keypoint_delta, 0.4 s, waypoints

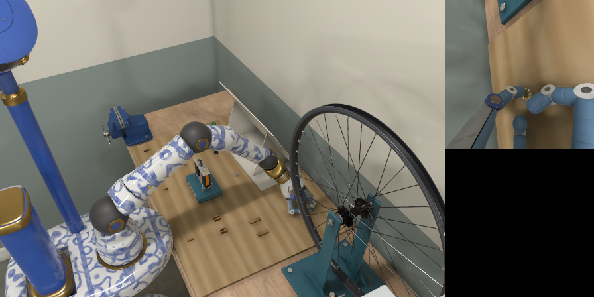R 277 1113 922, 64 71 -31, -63 71 31, 9, tips 0 0 147, 16 10 108, -16 10 108. Base. Camera 1140, -3 66 75, 100 4 0

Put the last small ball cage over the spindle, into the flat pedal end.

R466501516501498498495504501t500504498i500500500m500500500 B500500500
